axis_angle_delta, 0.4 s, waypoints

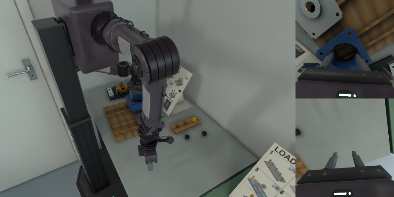R 66 -425 835, 0 0 -100, -41 -91 0, 48. L 281 23 820, -1 0 -100, -64 77 0, 70. Base. Camera -214 -849 1590, 44 66 -61, 83 -56 -2

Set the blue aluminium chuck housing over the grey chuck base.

right position: 0.0 0.0 0.0
left position: 0.1 0.0 1.4; rotation: -0.48 -0.76 0.43 0.1; gripper: 9.0
base: 0.0 0.0 0.0
